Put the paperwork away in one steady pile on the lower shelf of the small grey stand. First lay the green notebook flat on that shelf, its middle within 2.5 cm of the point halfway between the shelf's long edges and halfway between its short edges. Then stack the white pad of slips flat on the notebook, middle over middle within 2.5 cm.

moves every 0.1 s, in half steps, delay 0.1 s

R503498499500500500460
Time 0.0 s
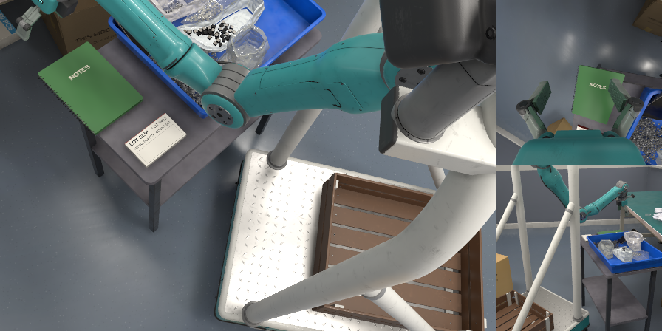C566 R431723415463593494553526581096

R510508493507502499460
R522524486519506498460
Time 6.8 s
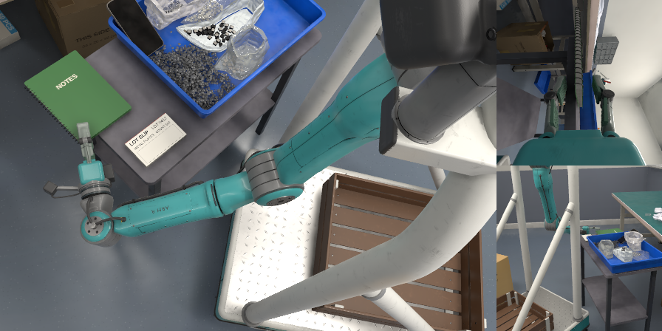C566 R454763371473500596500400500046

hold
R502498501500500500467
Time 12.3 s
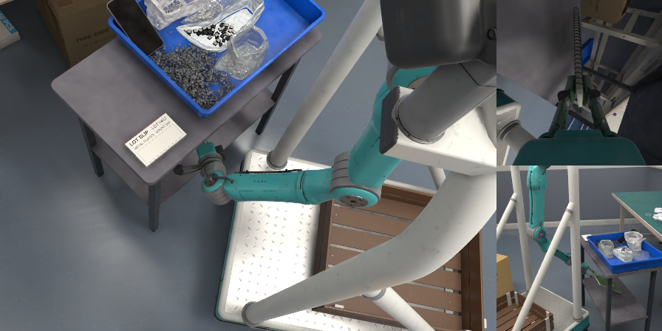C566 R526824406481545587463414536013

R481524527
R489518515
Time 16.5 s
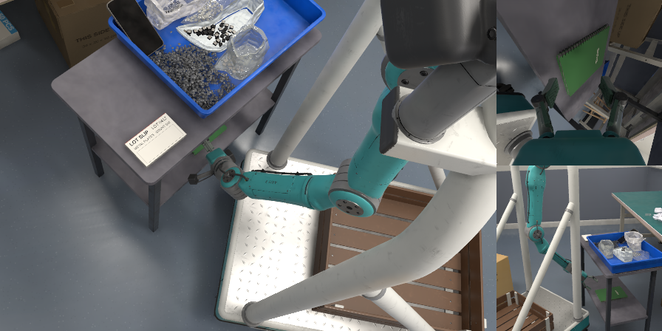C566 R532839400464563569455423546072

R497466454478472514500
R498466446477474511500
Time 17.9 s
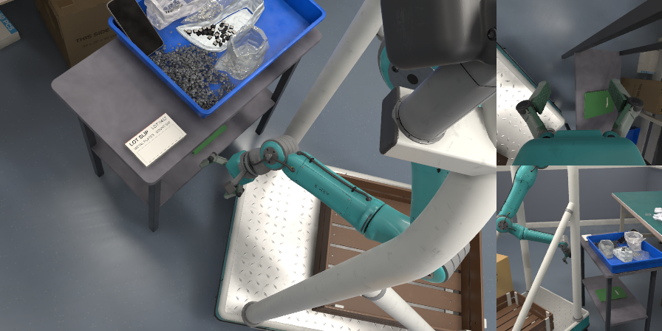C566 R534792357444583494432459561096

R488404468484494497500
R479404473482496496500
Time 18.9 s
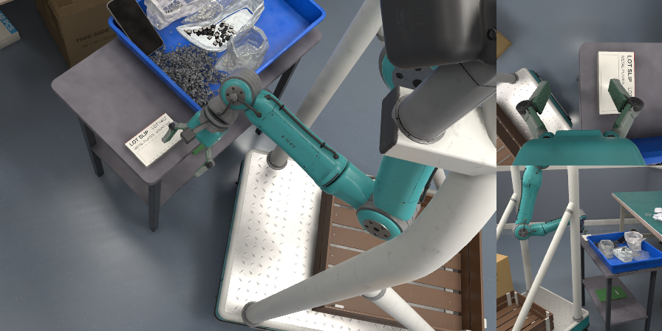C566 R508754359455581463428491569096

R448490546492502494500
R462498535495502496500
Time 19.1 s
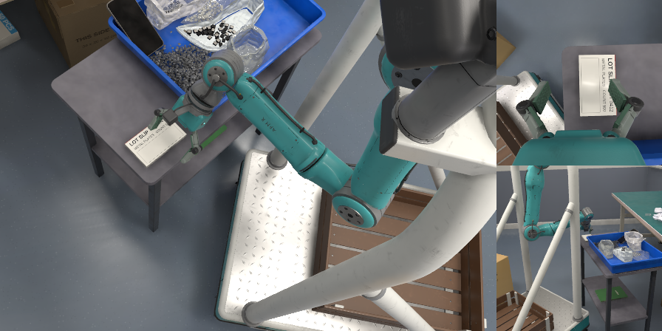C566 R500752365457581460428497570096

R478502525
R491500511
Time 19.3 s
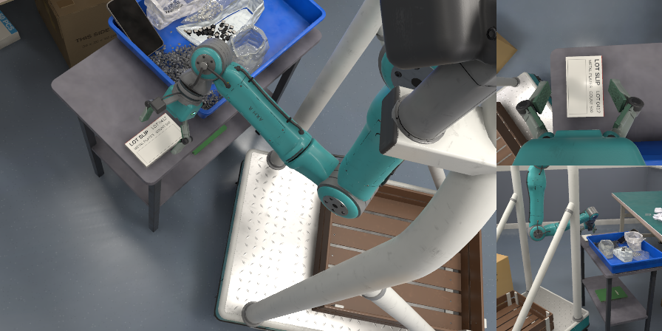C566 R496752369459581458429500570096

hold
R503498499500500500500
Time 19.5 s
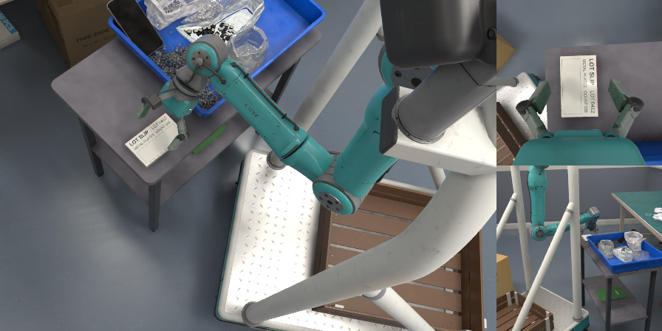C566 R494753370459581458429500570096

hold
hold
R501512498
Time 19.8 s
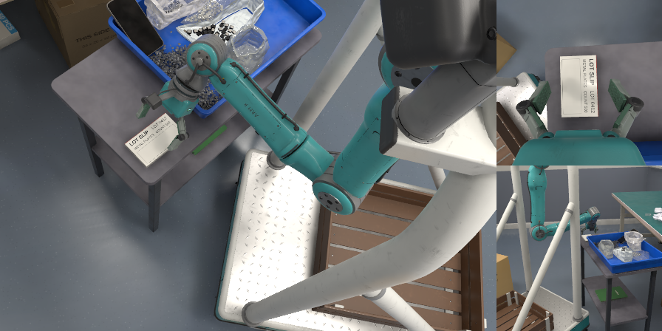C566 R494753370459581458429500570096

R503524499
R503526499
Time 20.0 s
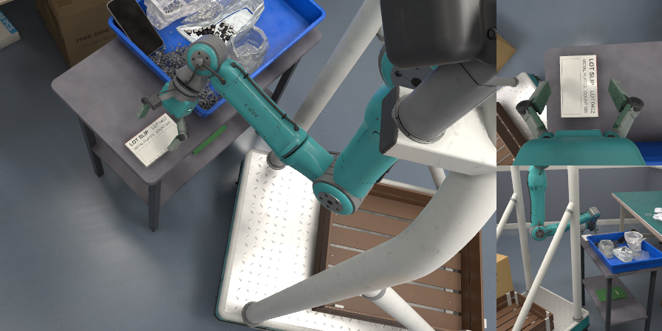C566 R494754370459581458429500570096

R503524499
R503520499
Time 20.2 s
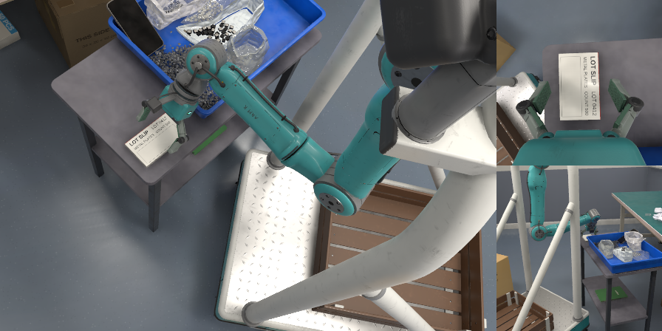C566 R495757370459581458429500570096

R503512499
hold
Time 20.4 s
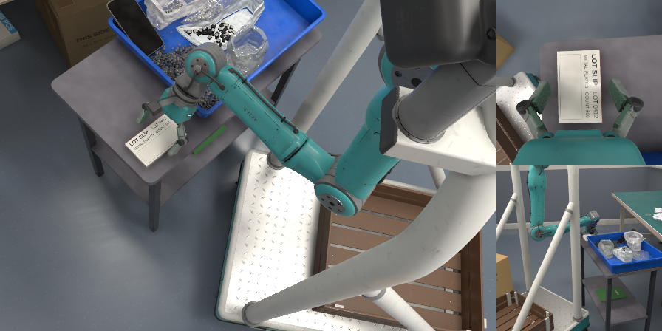C566 R495760370459581458429500570096

R500500500
R500500500500500500464
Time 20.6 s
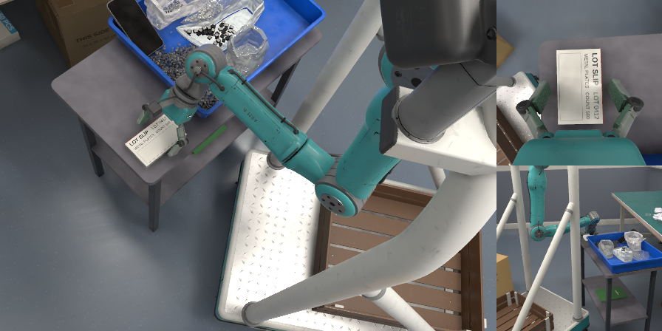C566 R495761370459581458429500570096

hold
hold
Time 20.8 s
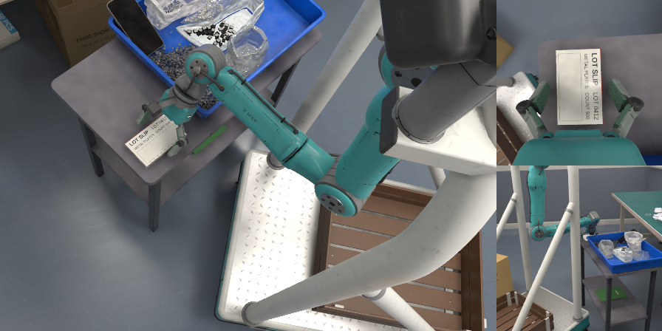C566 R495761370459581458429500570096

hold
hold
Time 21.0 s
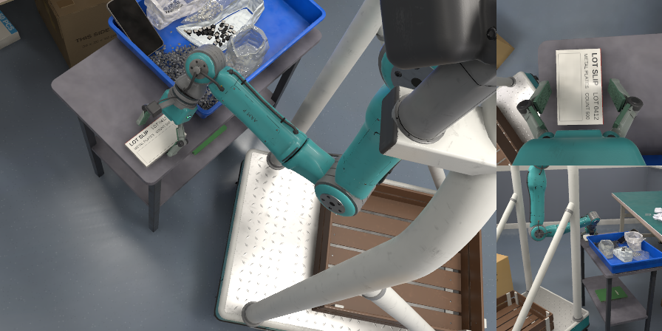C566 R495761370459581458429500570091

hold
R502496501
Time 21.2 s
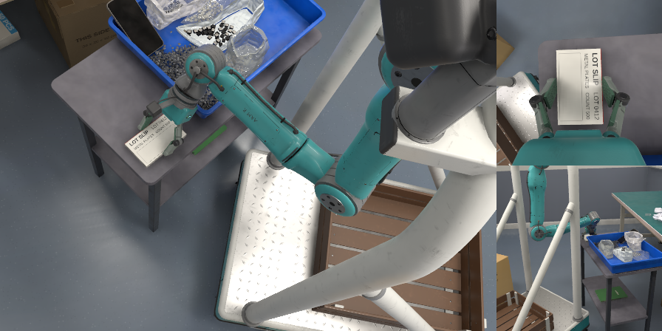C566 R495761370459581458429500570076

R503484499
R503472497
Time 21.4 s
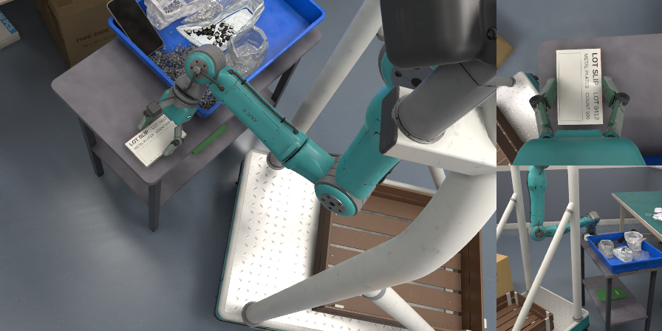C566 R495761370459581458429500570075

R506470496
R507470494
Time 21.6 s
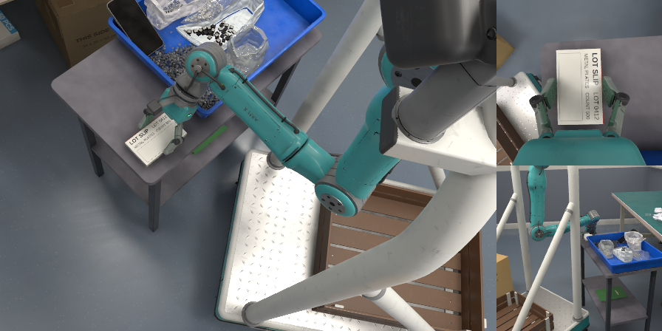C566 R495758370459581458429500570075

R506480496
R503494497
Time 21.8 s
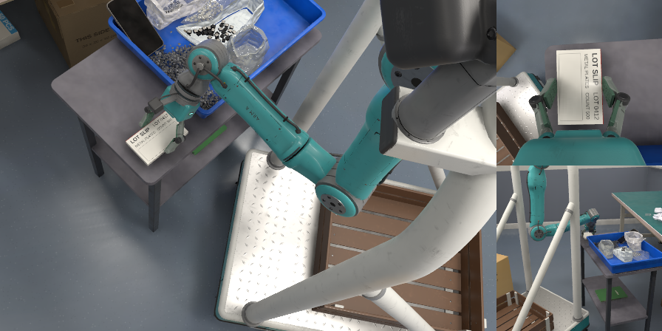C566 R496755369459581458429500570076

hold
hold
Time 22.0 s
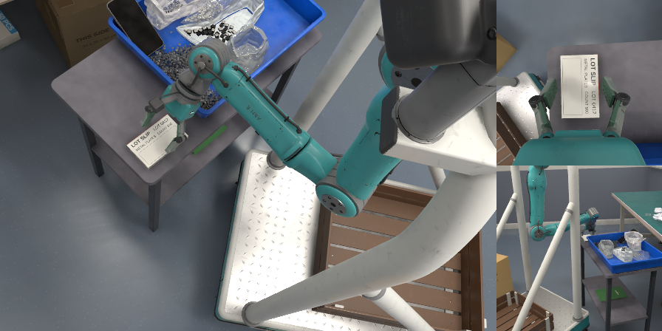C566 R496754369459581458429500570076

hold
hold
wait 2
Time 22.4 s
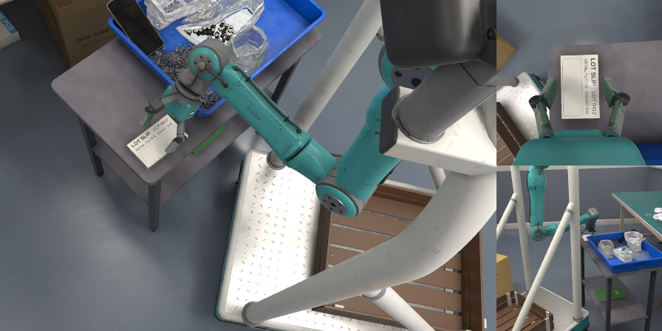C566 R496754369459581458429500570076

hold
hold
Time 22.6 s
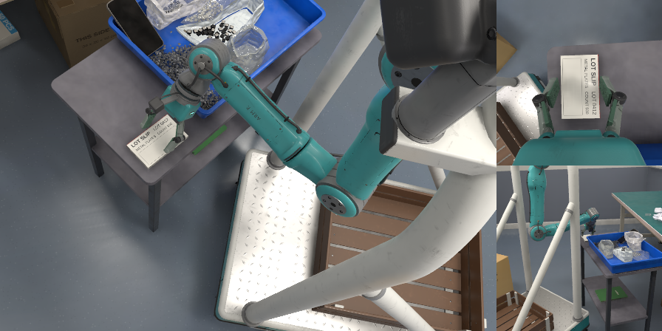C566 R496754369459581458429500570063

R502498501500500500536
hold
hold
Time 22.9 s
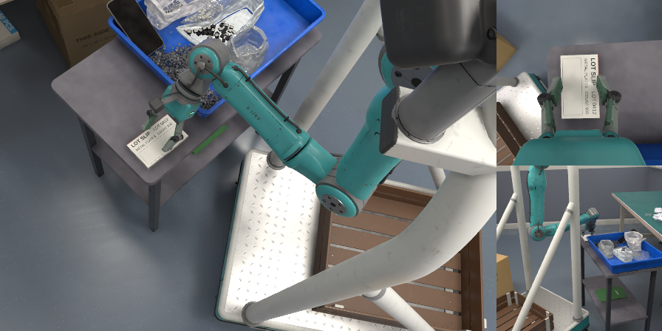C566 R496754369459581458429500570060

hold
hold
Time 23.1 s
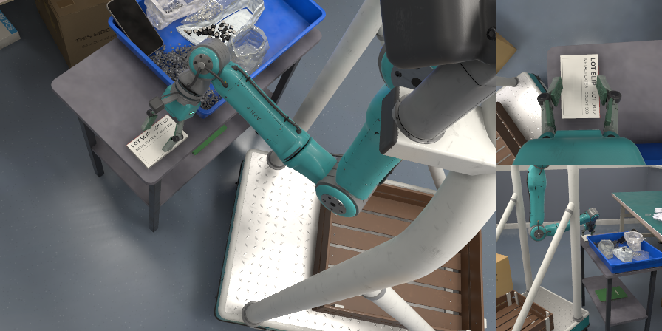C566 R496754369459581458429500570063

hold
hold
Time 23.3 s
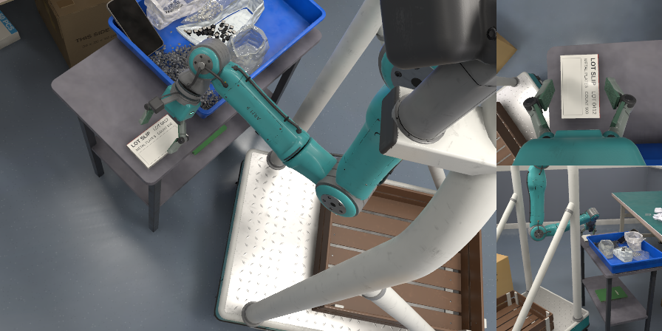C566 R496754369459581458429500570094

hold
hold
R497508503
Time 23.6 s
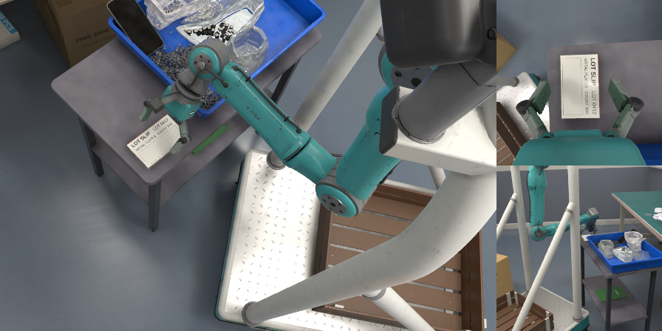C566 R496754369459581458429500570096

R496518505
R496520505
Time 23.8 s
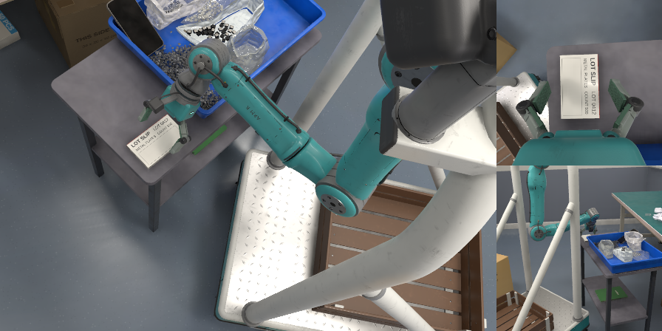C566 R495755369459581458429500570096

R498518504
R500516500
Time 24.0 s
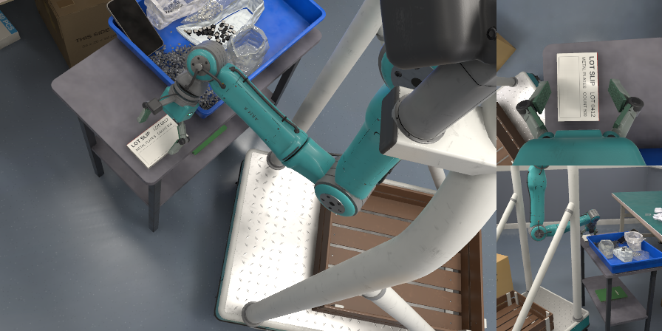C566 R495758370459581458429500570096

R502510501
R502504501
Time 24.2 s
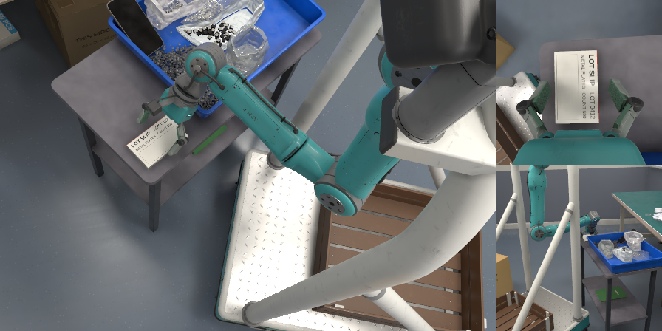C566 R495760370459581458429500570096

hold
hold
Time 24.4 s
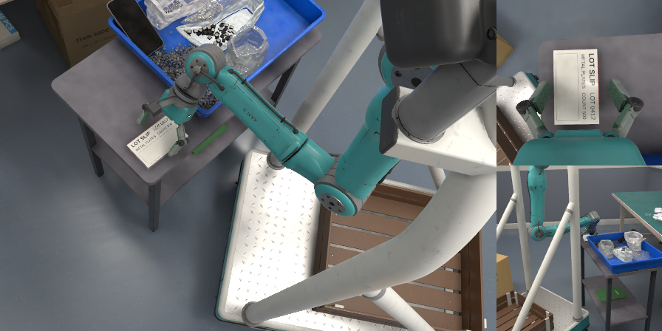C566 R495761370459581458429500570096

R501498498500500500464
hold
hold
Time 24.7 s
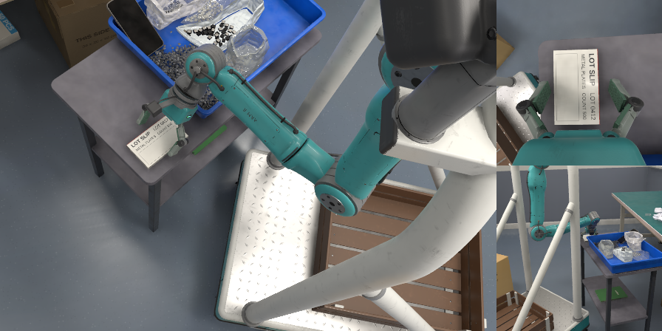C566 R495761370459581458429500570096

R502498501
hold
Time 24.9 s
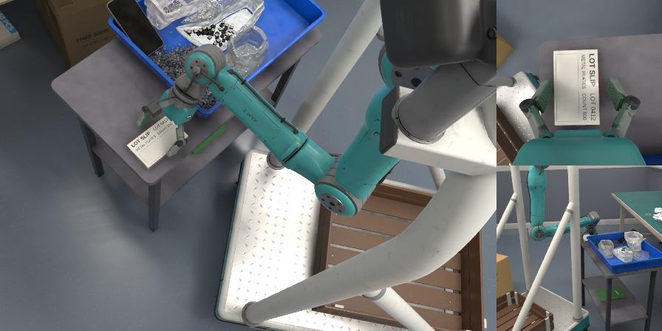C566 R495761370459581458429500570085

hold
R502492501
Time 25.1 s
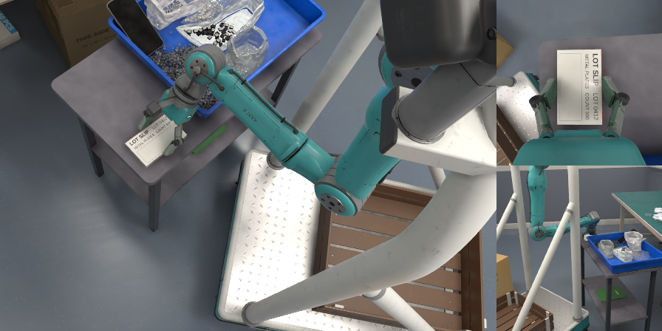C566 R495761370459581458429500570075

R503480499
R503470497
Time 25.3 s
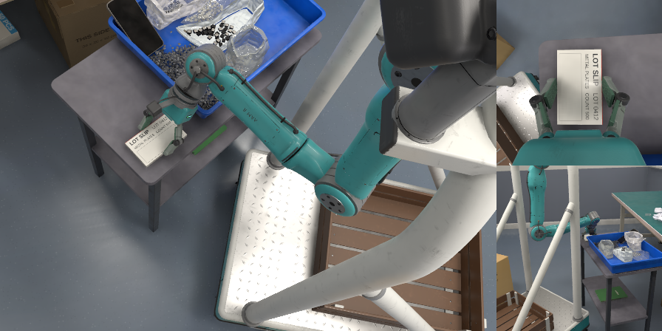C566 R495760370459581458429500570075

R507468494
R507476494
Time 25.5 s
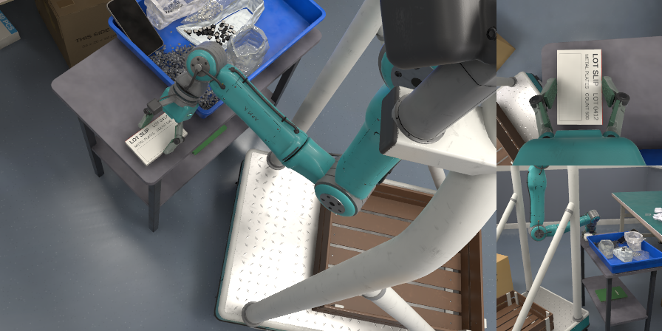C566 R495757370459581458429500570075

R504488495
hold
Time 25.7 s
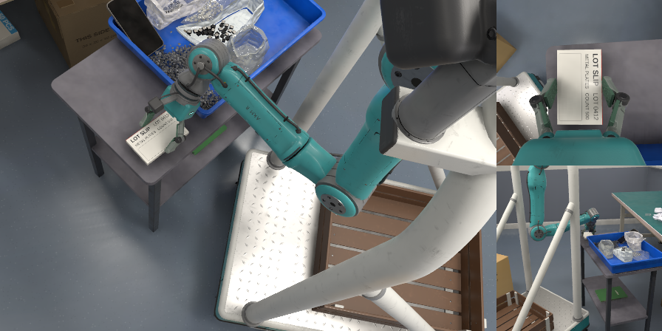C566 R496754369459581458429500570075

hold
hold
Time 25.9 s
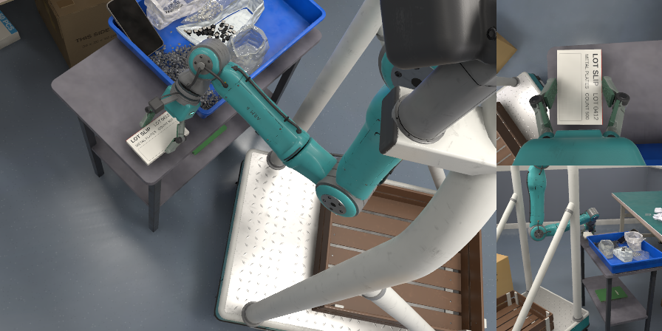C566 R496754369459581458429500570075

R524492482501502503500
R549486461502506505500
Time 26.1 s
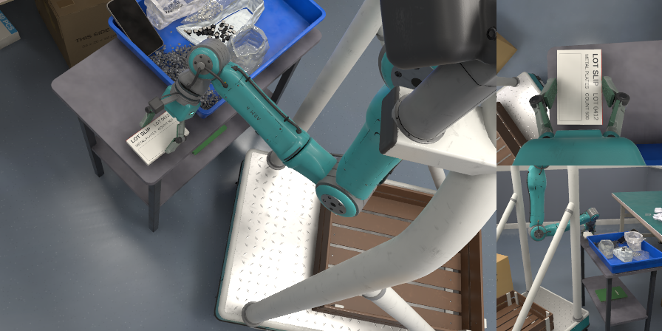C566 R496754369459581458429500570075

R569488446504508506500
R580494440502508505500
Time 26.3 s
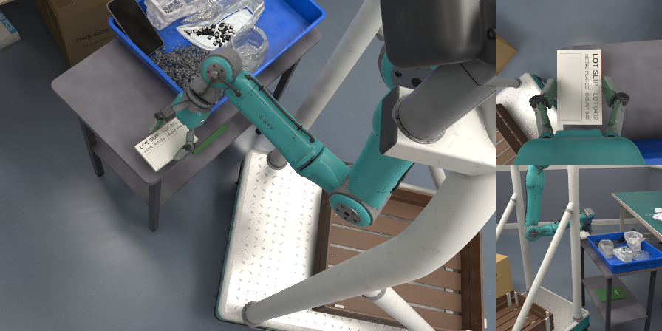C566 R503753363456580460431498572075

R586506443502510505500
R586520447502514505500
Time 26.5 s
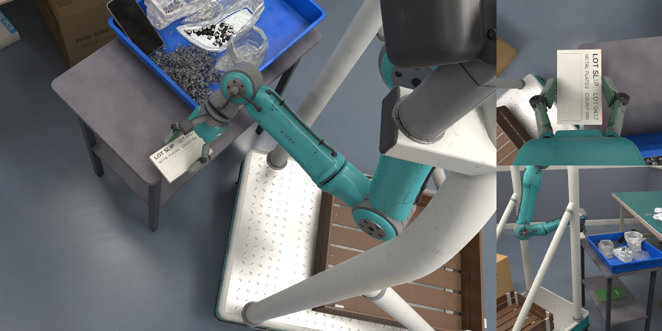C566 R512753356453580463433496575075

R580542460503518503500
R569564475505524504500
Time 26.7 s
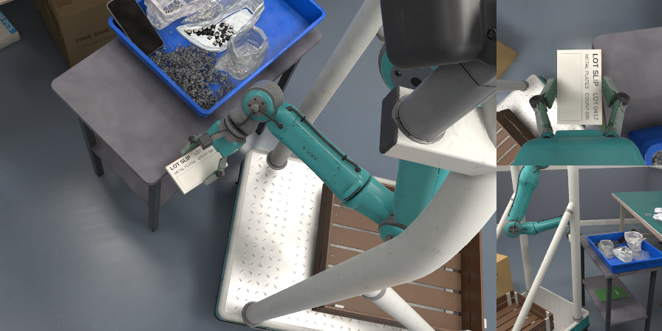C566 R522756351449579466438494578075

R548584496505528503500
R529596513506530501500
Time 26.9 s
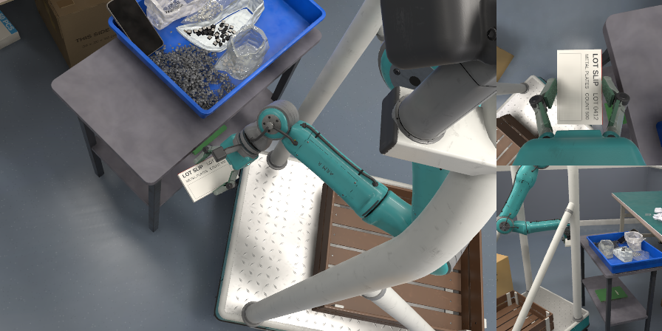C566 R528764349445579473446492584075

R516600527506530501500
R512600536508530502500
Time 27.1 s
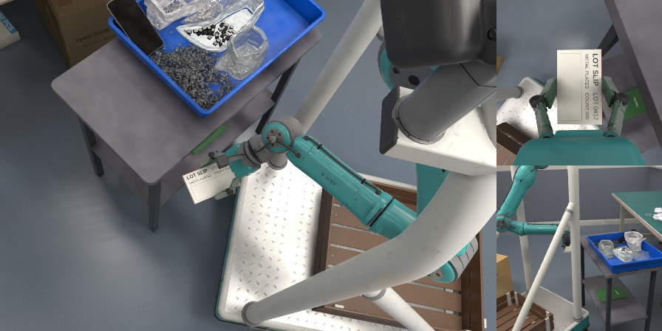C566 R531776351442579480456490589075

R508598541508530502500
R505596546506530501500
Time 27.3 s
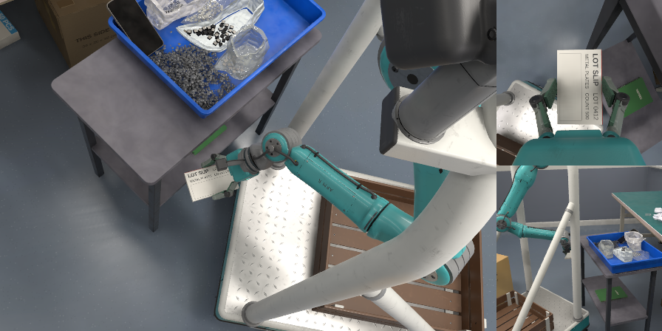C566 R532787355440579489466487593075

R503592552505530503500
R500590557505532503500
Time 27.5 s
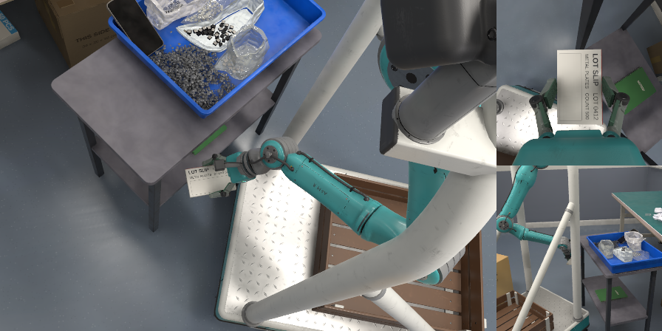C566 R532798360439579497477486596075

R497586565503534503500
R494580570500536504500
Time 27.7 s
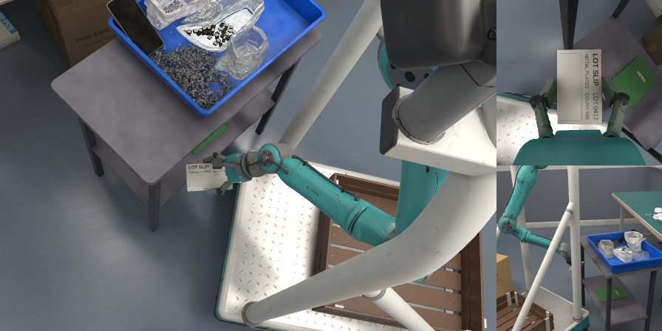C566 R532808366438578506490484598075

R493574576500536504500
R491566582499536506500
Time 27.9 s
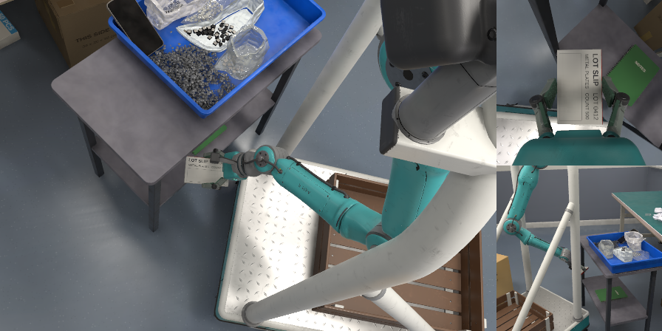C566 R531817374437576514504484599075

R489556585497536505500
R488548589495536506500
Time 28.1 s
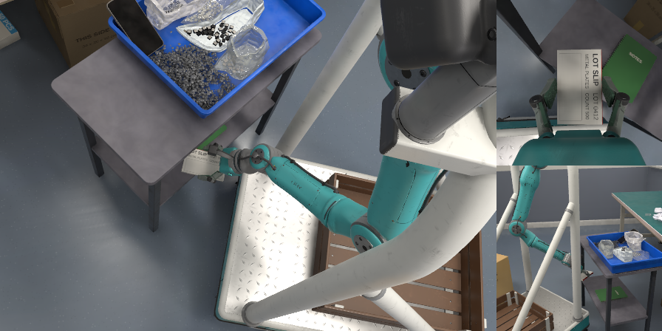C566 R530825383438575523518485597075

R487542591495536506500
R486538593495538506500
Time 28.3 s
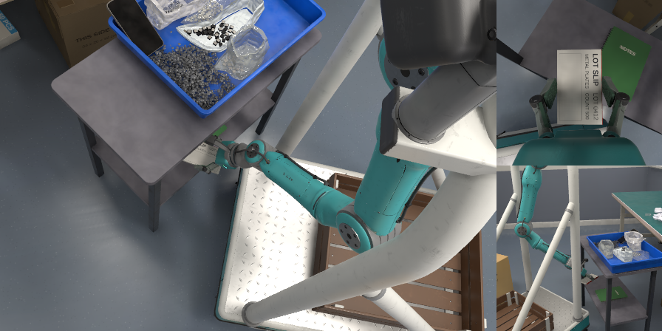C566 R529830393439574529531488594075

R485536594494536508500
R484534596494536508500
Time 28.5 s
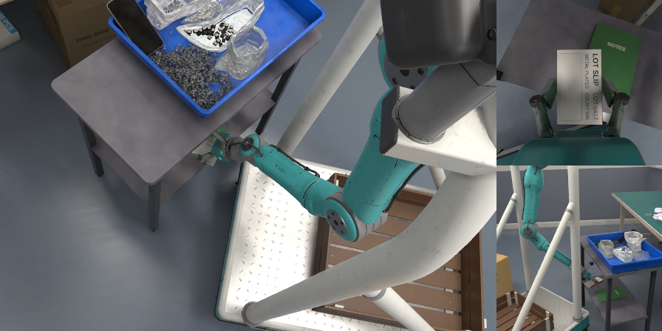C566 R527835403442573536545491589075

R481532595494534508500
R478532591494530508500
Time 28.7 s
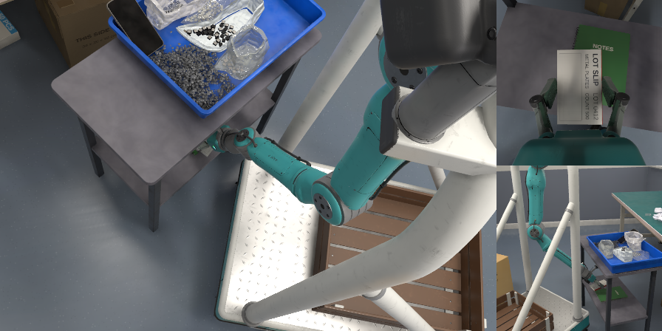C566 R525839413444571542556495582075

R478528576493524506500
R481526555495516502500
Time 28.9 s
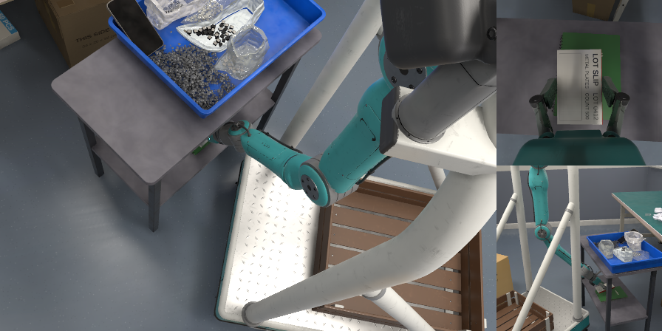C566 R523842423447571547565499576075

R485520537498508499500
R488514525498506499500
